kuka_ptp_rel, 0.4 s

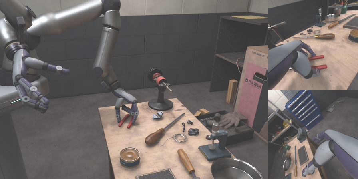R joints -56 45 118 87 -55 48, 427 83 312, 71 53 -45, 38 -84 -39, 106, tips 16 -12 136, 28 115 137, 5 116 138, -18 116 134. L joints 42 51 133 -14 -51 6, 379 431 16, 19 -32 -93, -82 -57 3, 22, tips 17 -19 137, 25 -83 138, 5 -31 79, -11 -28 71. Camera 970 -212 558, -59 70 -41, 76 64 -1

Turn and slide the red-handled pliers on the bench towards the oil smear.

L: PTP_REL {A1 4.47, A2 -1.43, A3 0.42, A4 -11.35, A5 4.09, A6 -2.08}
L: GRIP(6.4)
